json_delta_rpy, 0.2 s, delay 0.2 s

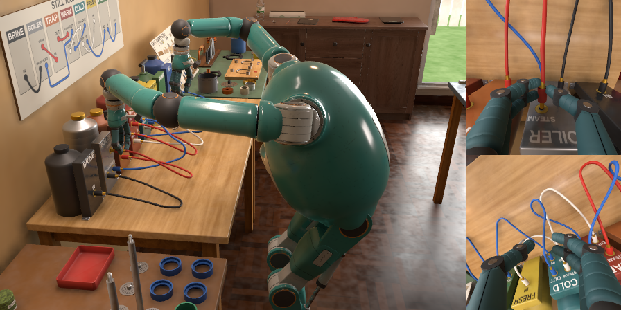R 460 -355 219, 4 -2 -100, 49 87 0, 26, tips 0 -22 146, 12 21 147, -12 21 146. L 617 -5 138, 0 1 -100, 9 100 1, 7, tips 0 12 144, 12 -11 146, -12 -14 146. Base. Camera 161 1375 821, 6 -89 -45, -100 -5 -2

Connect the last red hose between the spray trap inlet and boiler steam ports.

{"left": {"position": {"x": 2.3, "y": -0.5, "z": 0.7}, "grip": 0.00}}
